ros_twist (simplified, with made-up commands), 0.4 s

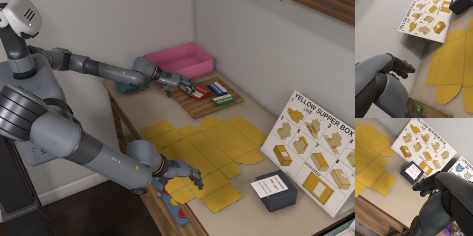R 347 -367 277, 0 0 -100, 100 0 0, 96, tips 17 -13 122, 29 106 123, 6 107 125, -18 107 121. L 650 192 190, 42 5 -90, -68 68 -28, 96, tips 17 13 122, 29 -106 123, 6 -107 125, -18 -107 121. Base. Camera 38 -1065 1123, 34 72 -61, 88 -46 -6

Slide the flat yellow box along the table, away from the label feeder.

right_twist: {linear: {x: 0.000, y: 0.000, z: 0.000}, angular: {x: 0.00, y: 0.00, z: 0.00}}
right_gripper: {position: 0.096}
right_thumb: {thumb_x: 0.000, thumb_y: 0.000, thumb_z: 0.000}
right_index: {index_x: 0.000, index_y: 0.000, index_z: 0.000}
right_middle: {middle_x: 0.000, middle_y: 0.000, middle_z: 0.000}
right_ring: {ring_x: 0.000, ring_y: 0.000, ring_z: 0.000}
left_twist: {linear: {x: -0.117, y: 0.112, z: -0.148}, angular: {x: -0.26, y: 0.82, z: 0.93}}
left_gripper: {position: 0.096}
left_thumb: {thumb_x: 0.000, thumb_y: 0.000, thumb_z: 0.000}
left_index: {index_x: 0.000, index_y: 0.000, index_z: 0.000}
left_middle: {middle_x: 0.000, middle_y: 0.000, middle_z: 0.000}
left_ring: {ring_x: 0.000, ring_y: 0.000, ring_z: 0.000}
cmd_vel: {linear: {x: 0.000, y: 0.000}, angular: {z: 0.000}}
